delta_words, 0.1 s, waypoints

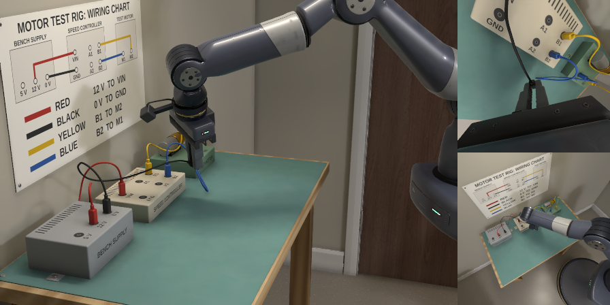R -72 430 1214, 4 94 34, -52 -28 81, 11. Base. Camera 524, 0 32 95, 100 1 0

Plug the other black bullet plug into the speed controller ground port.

R left 31 up 19 near 23 tipnear 8 cw 13 tipleft 20 close 11 B500500500
